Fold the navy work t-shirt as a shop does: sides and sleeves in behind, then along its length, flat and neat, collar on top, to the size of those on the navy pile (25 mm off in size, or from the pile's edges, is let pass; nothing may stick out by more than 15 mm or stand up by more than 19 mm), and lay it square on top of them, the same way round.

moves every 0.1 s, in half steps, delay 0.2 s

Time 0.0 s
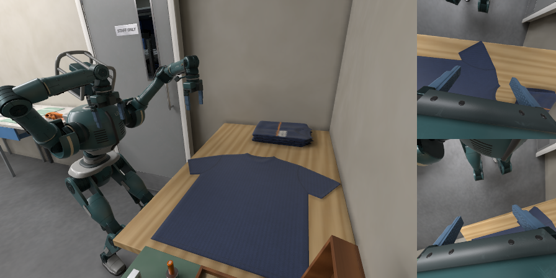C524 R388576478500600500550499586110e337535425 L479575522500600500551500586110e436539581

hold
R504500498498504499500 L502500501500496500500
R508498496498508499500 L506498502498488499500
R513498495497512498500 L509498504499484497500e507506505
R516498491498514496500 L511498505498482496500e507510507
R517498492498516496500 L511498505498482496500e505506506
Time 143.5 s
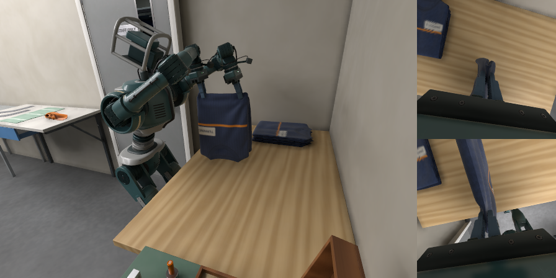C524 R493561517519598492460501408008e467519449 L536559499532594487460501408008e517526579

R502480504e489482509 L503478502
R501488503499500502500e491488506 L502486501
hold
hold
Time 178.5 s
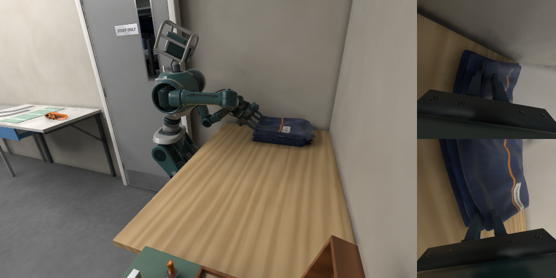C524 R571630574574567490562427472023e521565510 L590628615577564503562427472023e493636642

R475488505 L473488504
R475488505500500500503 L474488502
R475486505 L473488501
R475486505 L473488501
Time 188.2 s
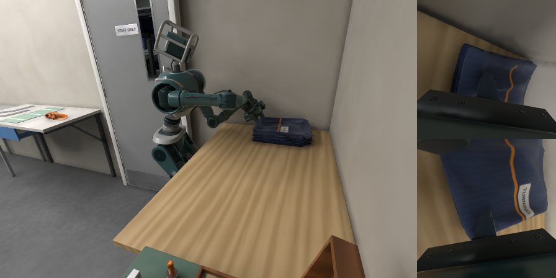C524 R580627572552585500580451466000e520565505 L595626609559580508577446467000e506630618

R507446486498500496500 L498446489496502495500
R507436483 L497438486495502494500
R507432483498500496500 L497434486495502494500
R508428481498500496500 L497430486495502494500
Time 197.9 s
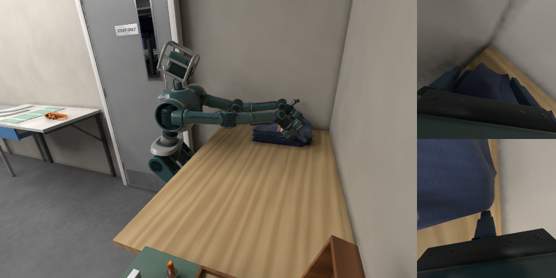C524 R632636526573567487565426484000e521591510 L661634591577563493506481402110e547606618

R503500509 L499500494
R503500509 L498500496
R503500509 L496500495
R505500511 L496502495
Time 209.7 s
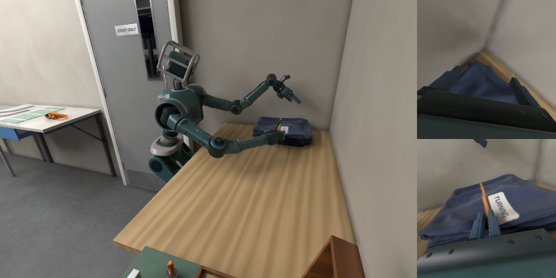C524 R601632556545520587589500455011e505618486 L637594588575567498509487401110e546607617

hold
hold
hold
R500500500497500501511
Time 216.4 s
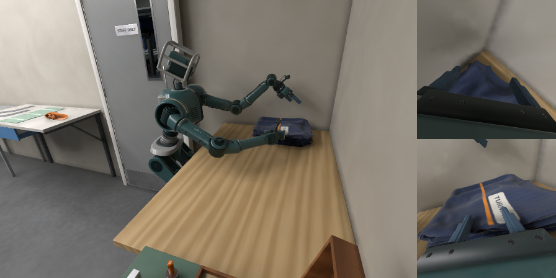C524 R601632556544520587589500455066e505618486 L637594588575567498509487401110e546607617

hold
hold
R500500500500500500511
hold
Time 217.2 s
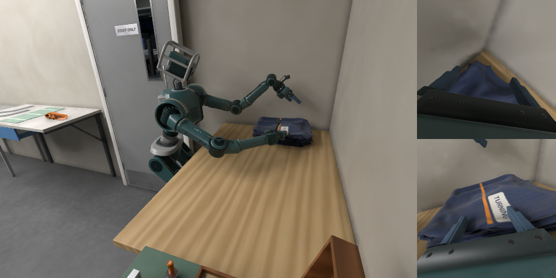C524 R601632556544520587589500455088e505618486 L637594588575567498509487401110e546607617

R500500500
hold
R500500500499500502512
hold
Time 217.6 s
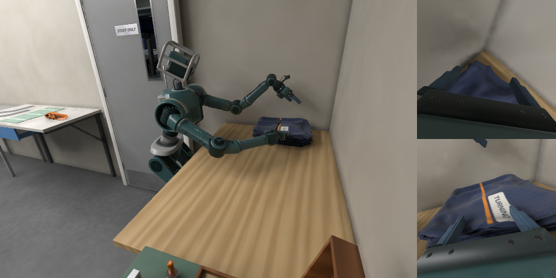C524 R601632556544520587589500455098e505618486 L637594588575567498509487401110e546607617

R500500500500500500500
hold
hold
hold
hold
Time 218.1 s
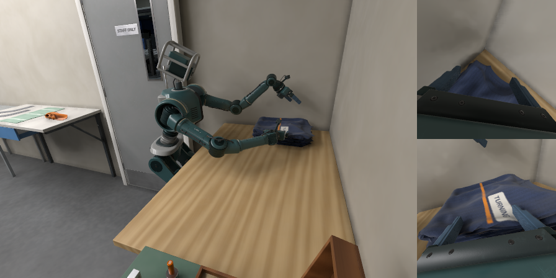C524 R601632556544520587589500455110e505618486 L637594588575567498509487401110e546607617

hold
R500488500
R499476497
R495466489
R491464482
R485474465
R480486452
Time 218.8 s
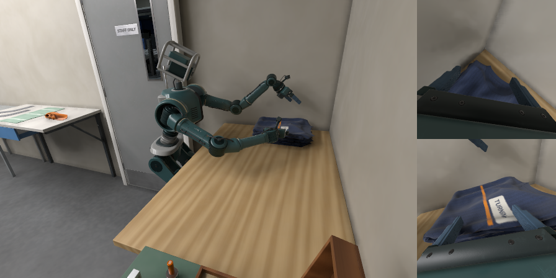C524 R600626554545521587589500455110e504615483 L637594588575567498509487401110e546607617

R473502437
R468516430
R469530428
R472538435
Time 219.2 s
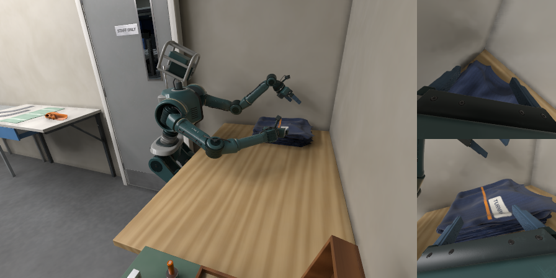C524 R596625543545521587589500454110e498615475 L637594588575567498509487401110e546607617

R477540445
R482534456
R488524472e485502490
R492518483
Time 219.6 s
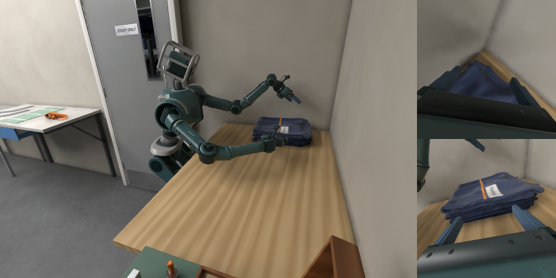C524 R590633529544520587589500455110e491619471 L637594588575567498509487401110e546607617

R498508492
R499504497
hold
hold
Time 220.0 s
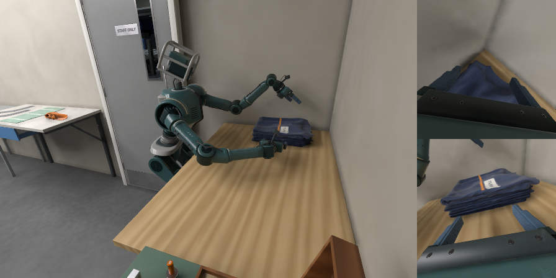C524 R589636527544520587589500455110e490619470 L637594588575567498509487401110e546607617

L497512498502502501496
L493522493502506501489
L491532489504508501500
L489536488504510501490
L487542487506512502500
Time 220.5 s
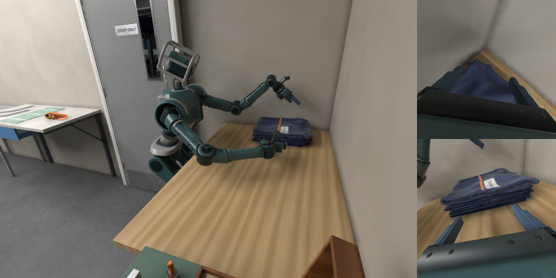C524 R589636527544520587589500455110e490619470 L636598587574567497506489401099e545610618

L487546487506514502491
L486550485506514502500
L484550484506514502491
L485550483506514502500
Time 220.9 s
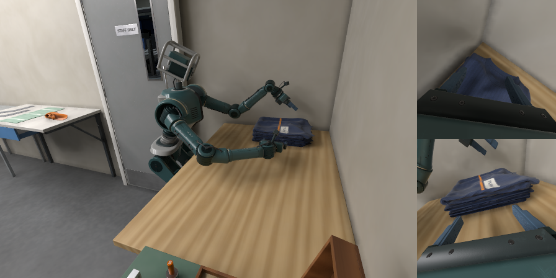C524 R589636527544520587589500455110e490619470 L633607584573568493497493400081e543617619

L487546484506512502493
L487542487504512501500
L487540487504512501495
L491534489504510501500
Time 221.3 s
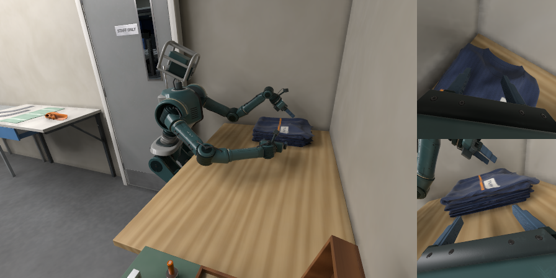C524 R589636527544520587589500455110e490619470 L630617580572569489487497401066e540623621

L491528492504506501500
L495522497e496510512
L498520499500502500500e499506516
L500520500
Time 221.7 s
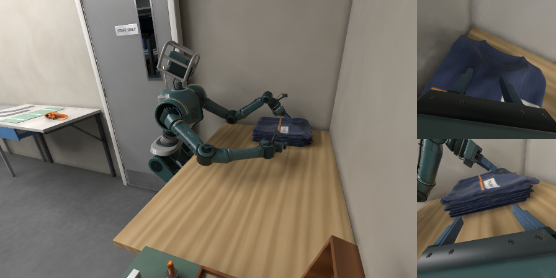C524 R589636527544520587589500455110e490619470 L629623579571569487482500402061e538627623

L498524499
L500526500
L502524501
L500522500
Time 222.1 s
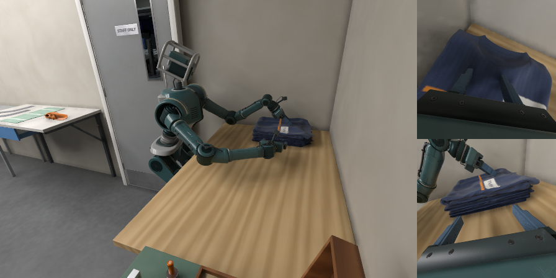C524 R589636527544520587589500455110e490618470 L628628578571569487482500402061e537629624

L500518500
L500512500
hold
hold
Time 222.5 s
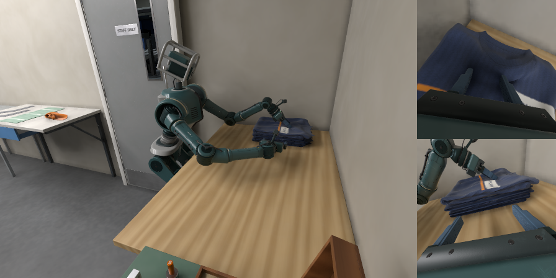C524 R589636527544520587589500455110e490618470 L629631578571569486482500402061e536630625

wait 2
L499496502
L502484501
L504472501
L506466499502500501506
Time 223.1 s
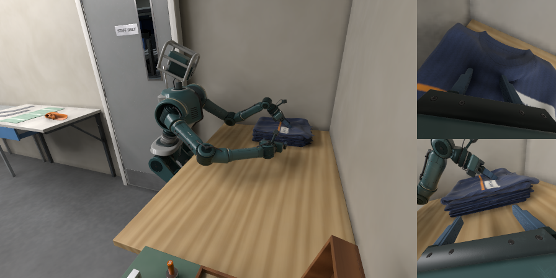C524 R589636527544520587589500455110e490618470 L628630579571569486482500402061e537629625

L511474502
L517486504500500500514
L525494505
L530496506500500500510
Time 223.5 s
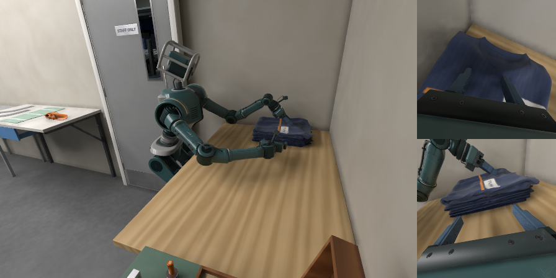C524 R589636527544520587589500455110e490618470 L631624579571570487482500402075e539625624

L532494507
L533494508500500500512
L536492508
L536494508498500499510
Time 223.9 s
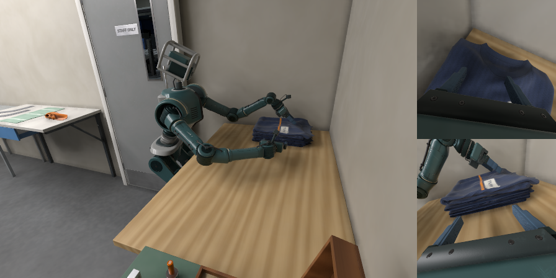C524 R589636527544520587589500455110e490618470 L637624580570570487482500402089e542620623

L534494507
L532496507500500500506
L525494505
L518496505
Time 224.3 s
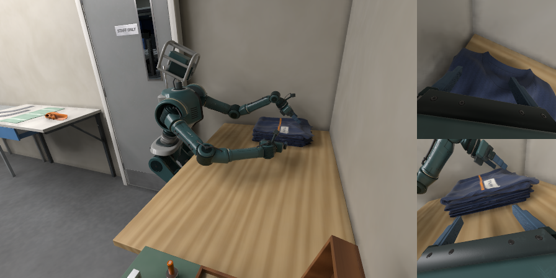C524 R589636527544520587589500455110e490618470 L645622582571570487482500402110e545614622

L511498502
hold
hold
hold
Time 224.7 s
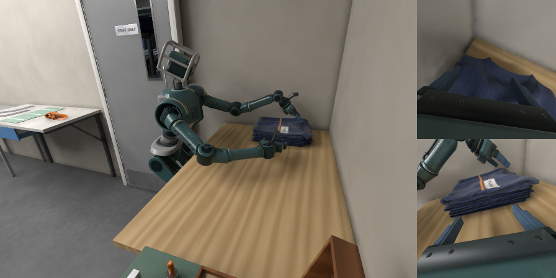C524 R589636527544520587589500455110e490618470 L647622582570570487482500402110e546611621

L504510501
L510520500
L512524501
L512522501
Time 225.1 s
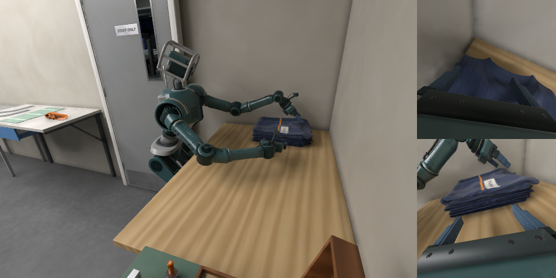C524 R589636527544520587589500455110e490618470 L648624582570570487482500402110e546610621

L507518500
L503516499
L500516500
L499516502
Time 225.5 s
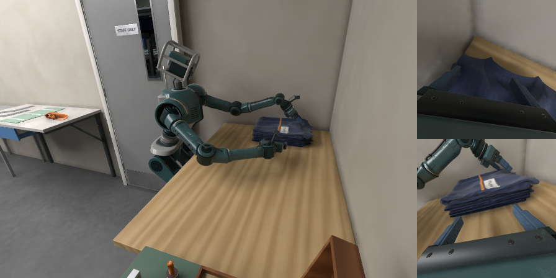C524 R589636527544520587589500455110e490618470 L650628582571570487482500402110e546610621

L500514500
L500512500
hold
L500506500
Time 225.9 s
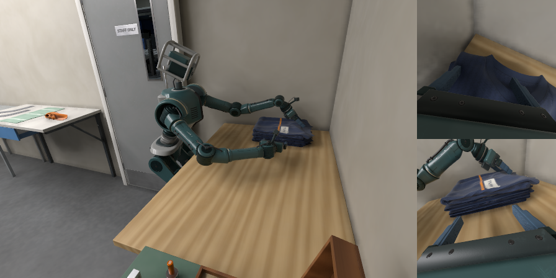C524 R589636527544520587589500455110e490618470 L650631582571570487482500402110e545612621

hold
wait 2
L500490500
L500478500
L500464500
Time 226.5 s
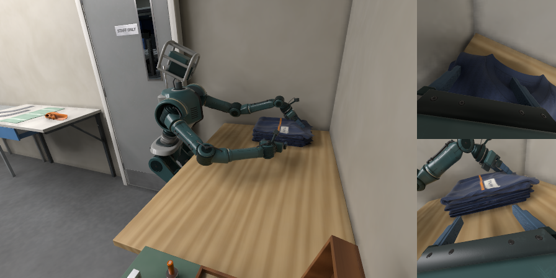C524 R589636527544520587589500455110e490618470 L650630583571570487482500402110e545612621

L496458499
L490460500
L486466500
L481462499
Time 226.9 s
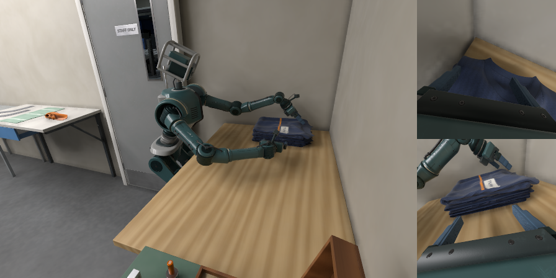C524 R589636527544520587589500455110e490618470 L648622583571570487482500402110e546609621

L477456499e498504499
L474452499
L474450499
L473450501
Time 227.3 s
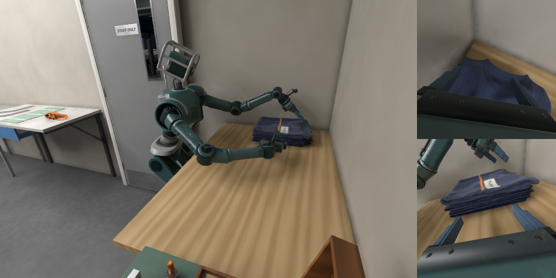C524 R589636527544520587589500455110e490619470 L643613582571570487482500402110e546610621

L474454499
L478460500
L486468500
L490482500
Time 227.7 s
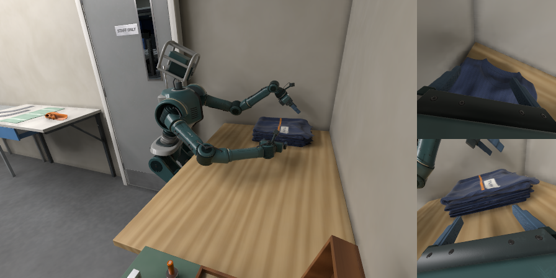C524 R589636527544520587589500455110e490618470 L638603582571570487482500402110e546609622

hold
L500500500
hold
L502500501
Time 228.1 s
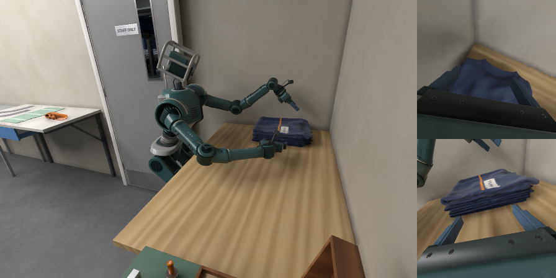C524 R589636527544520587589500455110e490618470 L637602582571570487482500402110e547608622

L508508503498498499500
L517516504495496497500
L524522507495496497500
L529522508495496494500
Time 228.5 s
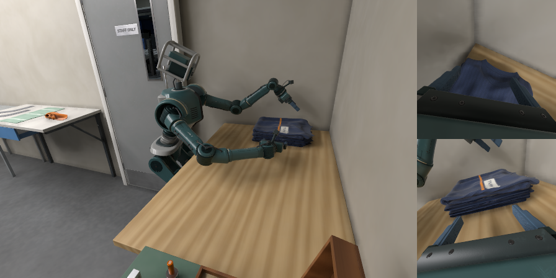C524 R589636527544520587589500455110e490618470 L639603583571569487483498401110e546609622

L530524509493496493500
L533528508492496494500
L536532511492496494500
L538532509492494494500
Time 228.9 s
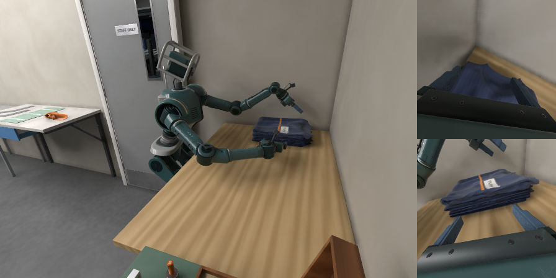C524 R589636527544520587589500455110e490618470 L645608585574565486486494401110e546610623

L539534510490494493500
L538530509490496493500
L536530511492496494500
L535528509493494493500
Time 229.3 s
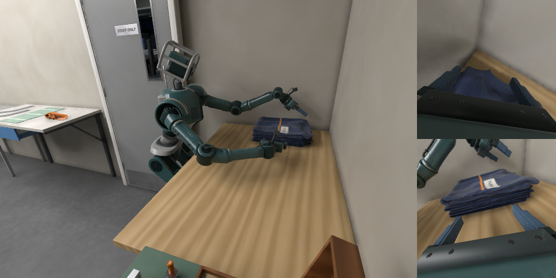C524 R589636527544520587589500455110e490618470 L655616587578561484489488401110e546609623

L533526508493494493500
L530524509493496495500
L526520508493496495500
L521518505
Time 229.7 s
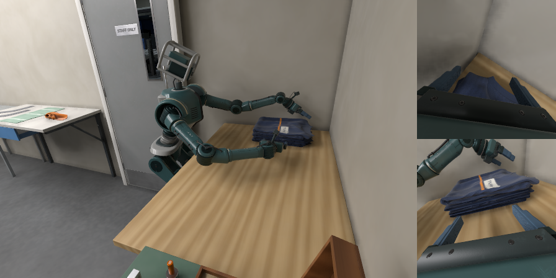C524 R589636527544520587589500455110e490618470 L662622589581557484492483402110e547606622

L511518502497498498500
L504516501
L500522500
L501524498
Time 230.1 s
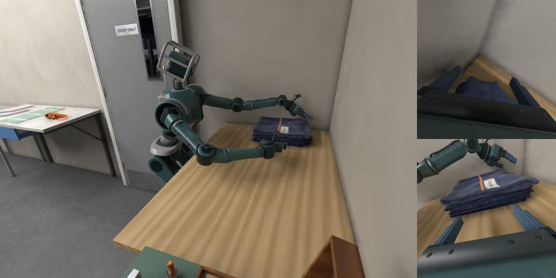C524 R589636527544520587589500455110e490618470 L664625589582555484493481402110e547604621

L501528498
L502528501
L502524501
L500518500
